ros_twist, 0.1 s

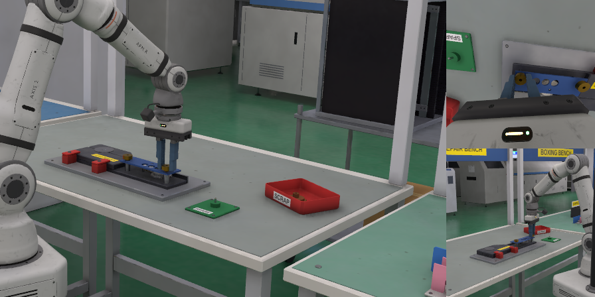R 505 63 69, 0 0 -100, -47 88 0, 23. Camera -448 -1467 592, 57 78 -25, 81 -58 5

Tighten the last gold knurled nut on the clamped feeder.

twist: {linear: {x: -0.002, y: 0.003, z: -0.001}, angular: {x: -0.02, y: -0.01, z: -2.09}}
gripper: {position: 0.012}
